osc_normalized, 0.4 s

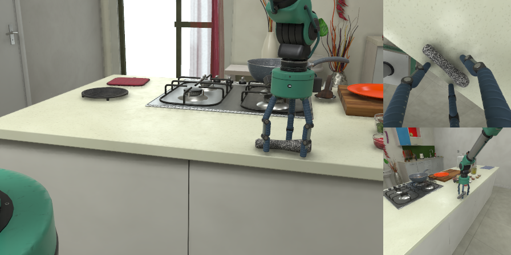R 686 447 16, -1 0 -100, 56 83 -1, 90. Camera 232 -411 366, 22 93 -30, 97 -23 1

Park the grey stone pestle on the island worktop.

[-0.003, 0.000, -0.011, 0.000, 0.000, 0.000, 0.22]
